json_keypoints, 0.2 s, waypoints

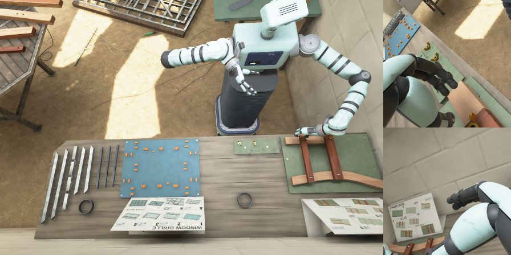R 376 -116 1337, 23 91 -35, 97 -25 -1, 81, tips 13 -10 103, 18 89 104, 3 90 105. L 494 210 963, 0 1 -100, 9 100 1, 23, tips -2 -23 101, 22 -57 104, 5 -59 105. Base. Camera 879 -360 2136, -36 -4 -93, 1 100 -5
{"right": {"points": [348.1, -225.3, 1377.9, 326.8, -103.6, 1336.8, 424.3, -128.4, 1336.2], "thumb": [12.6, -10.4, 103.3], "index": [17.8, 89.0, 104.3], "middle": [3.4, 89.6, 105.3]}, "left": {"points": [494.0, 208.7, 1083.5, 495.5, 231.4, 963.7, 491.6, 189.0, 963.2], "thumb": [-2.1, -22.7, 100.9], "index": [22.2, -57.0, 104.2], "middle": [5.1, -58.9, 105.1]}, "base": [0.0, 0.0, 0.000]}

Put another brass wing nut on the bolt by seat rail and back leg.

{"right": {"points": [347.9, -225.6, 1378.0, 326.7, -104.0, 1336.9, 424.2, -128.8, 1336.2], "thumb": [12.6, -10.3, 103.3]}, "left": {"points": [466.8, 161.7, 1087.1, 469.3, 185.1, 967.2, 463.9, 139.3, 967.0], "thumb": [11.9, -19.7, 103.9], "index": [20.0, -58.4, 104.8], "middle": [5.1, -58.2, 104.9]}, "base": [-0.1, 0.1, 0.000]}
